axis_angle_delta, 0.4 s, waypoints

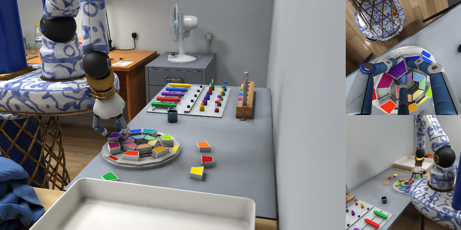R 296 -127 832, -1 37 -93, 85 49 19, 30, tips 0 -25 147, 16 10 144, -22 13 146. Base. Camera 717 -1038 1253, -24 91 -35, 97 25 -1

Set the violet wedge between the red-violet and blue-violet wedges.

position: 0.0 0.0 -1.3; rotation: -0.60 -0.32 -0.73 0.1; gripper: 2.7; thumb: 0.0 0.1 0.0; index: 0.1 0.0 0.0; middle: 0.1 -0.1 0.0
base: 0.0 0.0 0.0
